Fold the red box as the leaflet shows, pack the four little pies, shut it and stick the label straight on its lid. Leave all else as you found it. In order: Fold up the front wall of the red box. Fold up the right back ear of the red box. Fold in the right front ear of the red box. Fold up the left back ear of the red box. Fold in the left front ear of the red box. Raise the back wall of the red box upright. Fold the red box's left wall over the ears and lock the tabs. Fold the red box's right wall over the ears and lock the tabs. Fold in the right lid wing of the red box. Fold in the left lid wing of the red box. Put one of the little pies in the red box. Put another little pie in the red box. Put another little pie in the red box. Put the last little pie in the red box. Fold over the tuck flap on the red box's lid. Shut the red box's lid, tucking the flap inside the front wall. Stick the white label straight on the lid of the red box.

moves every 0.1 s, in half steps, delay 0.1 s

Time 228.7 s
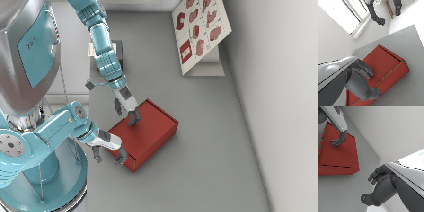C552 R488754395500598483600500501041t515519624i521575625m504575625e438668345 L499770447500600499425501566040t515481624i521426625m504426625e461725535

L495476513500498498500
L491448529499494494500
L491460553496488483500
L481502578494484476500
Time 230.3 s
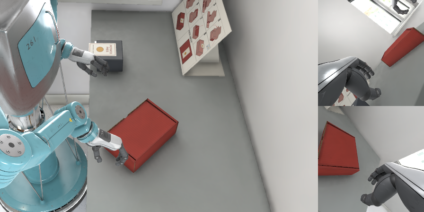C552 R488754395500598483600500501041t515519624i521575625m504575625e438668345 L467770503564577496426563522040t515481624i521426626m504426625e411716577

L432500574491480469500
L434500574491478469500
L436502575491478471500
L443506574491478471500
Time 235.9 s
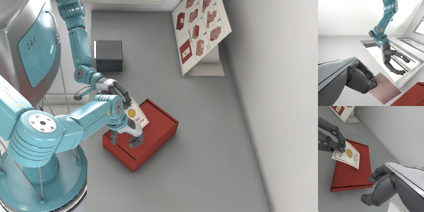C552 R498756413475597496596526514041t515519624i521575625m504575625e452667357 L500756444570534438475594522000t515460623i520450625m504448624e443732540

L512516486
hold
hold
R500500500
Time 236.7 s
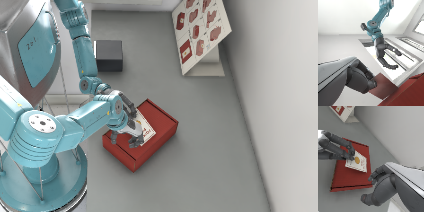C552 R498756413475597496596526514041t515519624i521575625m504575625e452667357 L503759441570534438474594523000t515460623i520450625m504448624e444732537

hold
hold
R529504532 L500510500496498501500
R559510562 L498518501494498501500
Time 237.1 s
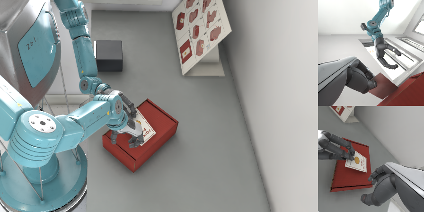C552 R498756413475597496596526514041t515519624i521575625m504575625e454667359 L503760441570534438474594523000t515460623i520450625m504448624e444733536

R565526578e556522582 L496522501491498502500
R551538568 L496522501491498502500
R529528542 L494524501492498500500
L496520499492498500500
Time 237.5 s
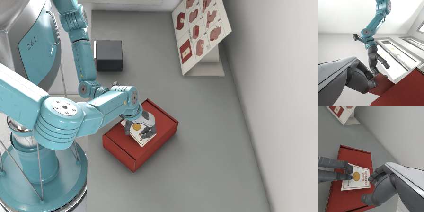C552 R510762428474596496595526514041t515519624i521575625m504575625e463673374 L502764441571531437473595516000t515460623i520450625m504448624e443734532

L498512500
L498504500
R500502500
hold
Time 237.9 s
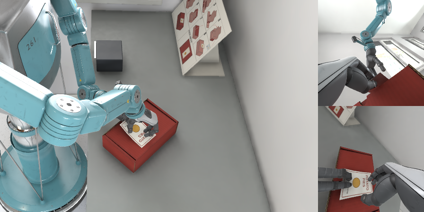C552 R511762428475597496596526514041t515519624i521575625m504575625e463673374 L502767441571529437473595513000t515460623i520450625m504448624e443734530

hold
R500508500 L500500500492496506500
R500516500 L502500500487494511500
R498520500 L500500500489494510500
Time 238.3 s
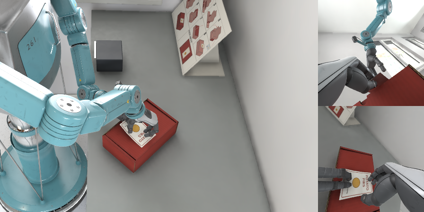C552 R511763428475597496596526514041t515519624i521575625m504575625e463674374 L502767441572529437470595510000t515460623i520450625m504448624e442734529

R500520500
R500520498
R500520498
R500514500
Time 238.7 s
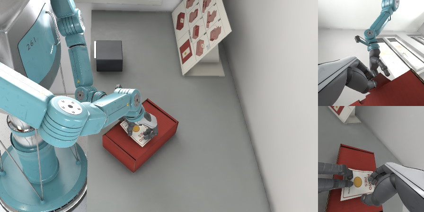C552 R511767428475597496596526514041t515519624i521575625m504575625e463676375 L502767441572530437467594506000t515460623i520450625m504448624e441734528

hold
hold
R498504500
Rm501502501
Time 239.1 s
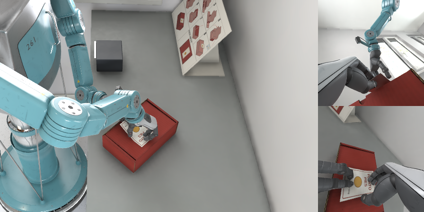C552 R511768428475597496596525514040t515519624i521573625m504574625e463677375 L502767441572530437467594506000t514460623i520451625m504448625e442734528

Ri500502501
hold
Ri500503501
Rm500502501
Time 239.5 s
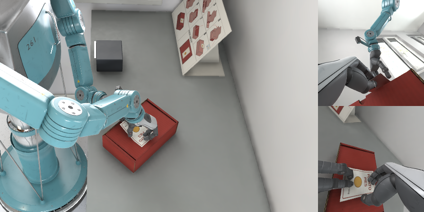C552 R511768428475597496596525514040t515519624i521573626m505574625e463677375 L502767441572530437467594506000t514460623i520451625m504448625e442734528

Ri501503500
Ri501504500
R498506500m500503501 Lt501491498i500508497m501503499
R498508500 Lt500497499i500503499m500501499
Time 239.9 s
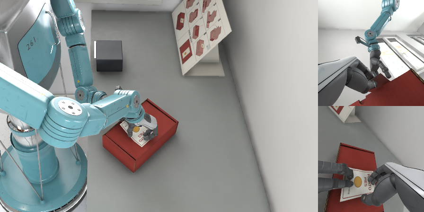C552 R511768428475597496596525514041t515519624i521574625m505574625e463677375 L502767441572530437467594506000t514460623i520451625m504448625e442734528

R498512500 Lt500501500i500499500m500499500
Rm499503501 Lt500501500
Lt500502500i500497500m500498500
Ri500504501 L502500499t500503500m500497500
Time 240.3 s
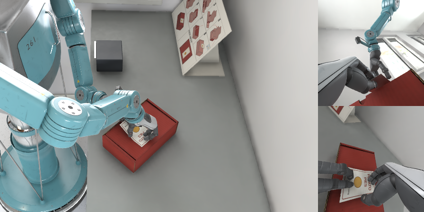C552 R511768429476597496596525514040t515519624i521574625m504574625e463677376 L501767441572530437467594506000t514462624i521449625m504446625e442734528

Ri500505501 L500500502t500507500i499492500m500494500
Rm500504501 L492498515503502503500t501514500i500482501m500489500
L480496530505502505500t502522500i500485500m500485500
L472498540506502508500t501523499i500485500m500486501
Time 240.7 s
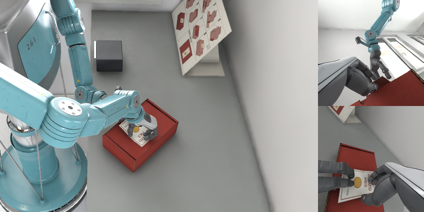C552 R511768429476597497596525515040t515519624i521573625m504574625e463678375 L501766442571531437466594507020t515472624i521437626m504437625e441734533

Ri500507501 L469500550506502510500t500521499m500490501
L491496562510502511500t499519499i500494500
Ri500508501m500504501 L519490575511502513500t497517499e493476587
L540478578511504513500t497514499e503468587
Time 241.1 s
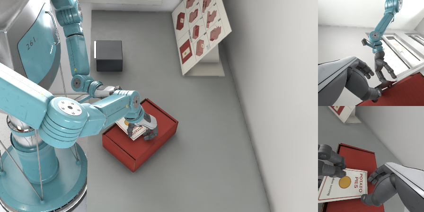C552 R511768429476597497596524515041t515519624i521574625m504575625e463678376 L498765453568539438460591513048t518489623i521426626m504425626e438732548

R499508496 L553466571511504513500t498505500
R497494497 L558464566511502513500t497499501
R491478502m500503501 L561464560511502515500t498495501
R485472513m499500500 L561464560511504515500t499493501
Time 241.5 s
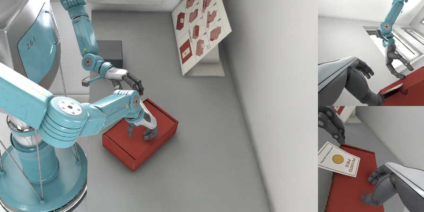C552 R510767429475597496596525514045t515519624i521579626m504578626e463676375 L509759468562551440451585521056t515496623i521425626m504425626e441724563

R474476520i500496499m500497499e504482501 L556464557509504513500t499492500
R471492526i500495499e505492505 L535476535506502508500t499492500
R471508524e504504509 Lt500493500
R480526516i500498500 L502500500t500495500
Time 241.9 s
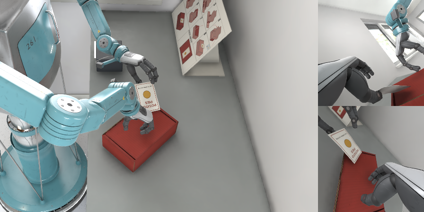C552 R506764432475597496596525514043t515518624i521577625m504576625e463674375 L517753477557559442445579527048t514488624i521425626m504425626e444718570

R492534508 L500500500t501497500
R497526503 Lt501498500
hold
R495488503
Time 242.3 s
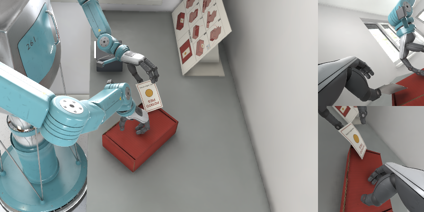C552 R504769435475597496596525514041t515518624i521574625m504575625e463678377 L518753477557559442445579527043t515483624i521425626m504425626e444718570

R490472506
R484468515 Lt501500501
R476480521 Lt501501501
R471496524
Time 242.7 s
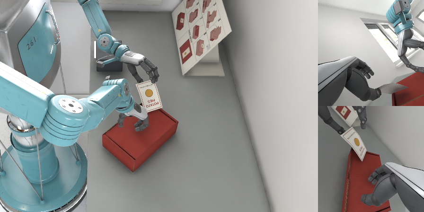C552 R501764437475597496596525514041t515518624i521575625m504575625e464675376 L518753477557559442445579527042t515482624i521425626m504425626e444718570

R471510524 Lt500501500
R482526516e502516515
R492534508e502518515
R498526501
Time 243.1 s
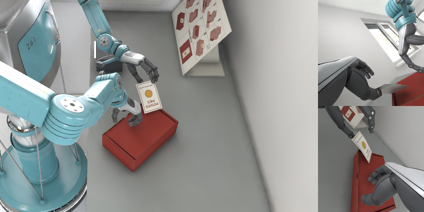C552 R497767441475597496596526514041t515518624i521575625m504575625e464678379 L518753477557559442445579527044t515484625i521425626m504425626e444718570

hold
hold
hold
R498474500 L500502500501512494500t500499500i500506500m500506500
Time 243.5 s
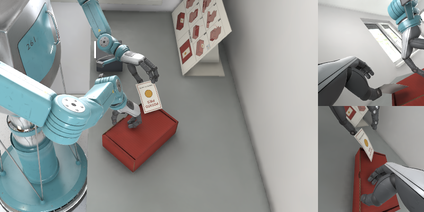C552 R497769441475597496596525514041t515518624i521574625m504575625e464679379 L518753477557559442445579527044t515484625i521425626m504425626e444718570

R499448494i500502500 L498504501502524490500
R502450474i500501500 L495504503503530488500i500506500m500506500
R502474451 L496504501503530488500i500506500m500506500
R502488443e481478458 L496504501502528490500i500506500m500506500
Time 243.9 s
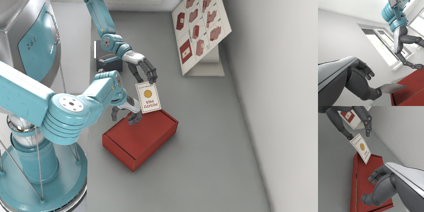C552 R496761438475597496596525514042t515519624i521575625m504575625e462674373 L517754477551556435456582536036t515483625i521431626m504431626e452712572

R502490449i500499500 L495504497502526492500i500506500m500506500e560458500
R503490455 L495504497501524494500i501506500m500506500e580444493
R502490459 L498502501501520494500i501506500m500506500e589436483
R501492461 L498504501501518494500i500506500m500506500e588434468
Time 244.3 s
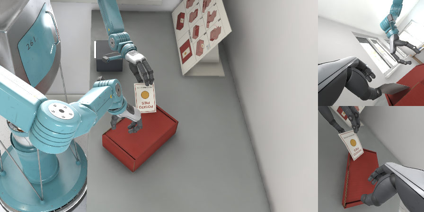C552 R497759427475597496596525514041t515519624i521575625m504575625e459670366 L515754476542554427469584544028t515483625i521439626m504439626e467702571

R501492461 L498504501501518494500i500507500m500506500e588434452
R503490455 L502504509503512495500i500507500m500506500e566448457
R503488445 L502506509t500495499i500503499m500501499e532472477
R501490455 L497508505502502499500t500491499i499503498m501501499e511492490
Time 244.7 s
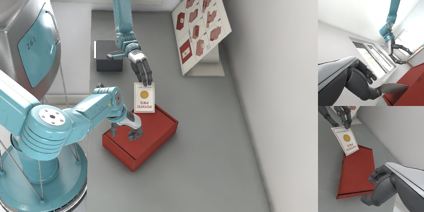C552 R497757418475597496596526514041t515519624i521574625m504575625e454667359 L515754477537553423477585547021t515482625i521447626m504447626e480692563

R499496477 L495506503t500488498i499504497m501501498
L497506503t501487498i499506497m500503498
L499506504i500504498
Lt500492498i500505499m500504499
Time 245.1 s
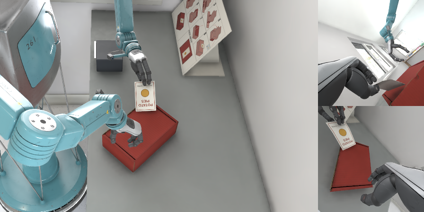C552 R497756413475597496596526514041t515519624i521574625m504575625e453666357 L515756478536553423477585548003t516469623i520453623m504448624e480692563

R500500500 L498502501t500495499i500504500m500504500
Lt500499500i500502500
Lt500498500i500503499m500503500
L493488488498494500500t500496499i500504499
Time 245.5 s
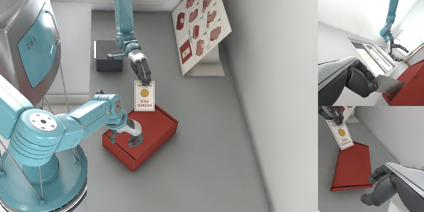C552 R497756413475597496596526514041t515519624i521574625m504575625e453666358 L515756478536553423477585548000t516467622i521454623m504452624e480692563

L483468469495486497500m500502500e486508515
L476470449491480494500t500495499i499504499m500502500
L476490432492478492500t500494499i499505498
L474510421492478492500t501493499m500503500
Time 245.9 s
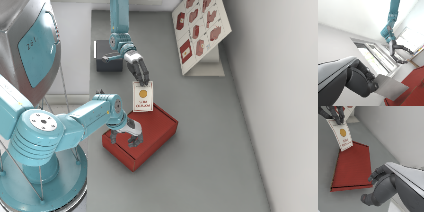C552 R497756414475597496596526514041t515519624i521574625m504575625e453666358 L511751471546549426475587542000t516467623i521455624m504453624e477698562

L474520421491478494500t501492498
L474522423489478493500t501490498i499506498m501503499
L476522422489478493500t501489497
L476522422492478492500m501503498e475562411
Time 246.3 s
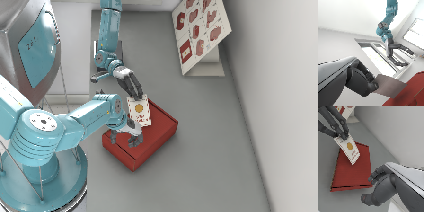C552 R497756414475597496596526514041t515519624i521574625m504575625e453666358 L506755455559541431474591531000t516466624i520456624m504454625e473712547

L476522422492478492500i500506497m500503498
L479516441493484494500
L490508473t501488497
L499502496500498500500
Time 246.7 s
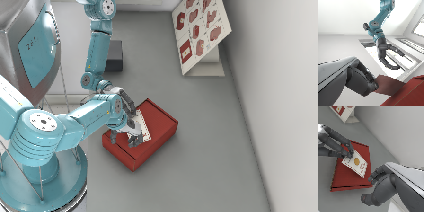C552 R497756413475597496596526514041t515519624i521574625m504575625e453666358 L502758441570534437475594523000t516466624i521456624m504454625e468721533

hold
Li498508496m500504498
R503500503 L498502500500498500500
R517502516 L498508500499490498500
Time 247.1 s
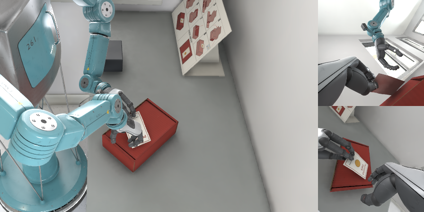C552 R497756413475597496596526514041t515519624i521574625m504575625e453666358 L503758441570534438474594523000t516465624i520454624m504454625e468721533

R531504532 L496514501499482498500
R537504540 L496516501499476498500
R537504540 L494516501497476495500
R536508540 L494516499497476495500
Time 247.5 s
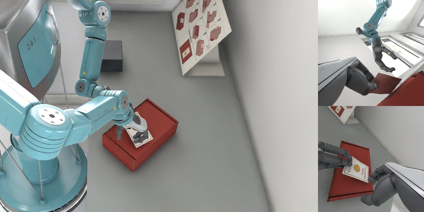C552 R504757420474597496596526514041t515519624i521574625m504575625e459668365 L502761442578532447473595518000t516465624i519454624m504455625e461725527

R532514539500502500500 L494518499499476496500
R524526535e522518543 L496522501499478498500
R518532527 L495524503499482498500
R508524516 L498514501499490498500
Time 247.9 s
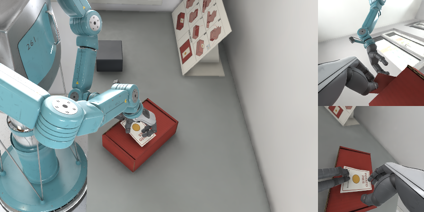C552 R510761427474596496596526513041t515519624i521574625m504575625e463672374 L501765442587529460474596512000t516465624i519454624m504455625e454729519

hold
L500500500
hold
hold
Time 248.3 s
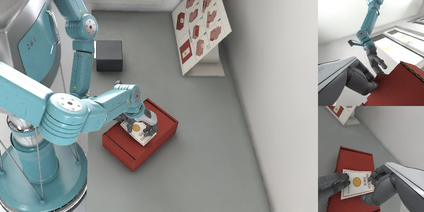C552 R510763429474597496596526514041t515519624i521574625m504575625e463673375 L501766442588528462474596511000t516465624i519454624m504455625e453729518

R500504500 L500500502503504497500
R500510500 L500500502508510492500
R500516500 L501502502510510492500
R500518500
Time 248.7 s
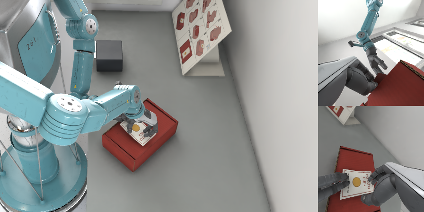C552 R510764429474597496596526514041t515519624i521574625m504575625e463674375 L501766442588527460477596514000t516465624i519454624m504455625e454729519

R500518500 L498500500
R500522500
R500524500
R500524500
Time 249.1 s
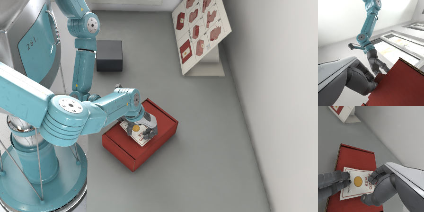C552 R510768429475597496596526514040t515519624i521574625m504574625e463677376 L501766442587526459479596517000t516465624i519454624m504454625e455729520

R496522499i500502501
Ri500504501
R492520498i500506502m500504502
Ri500508502m500505502
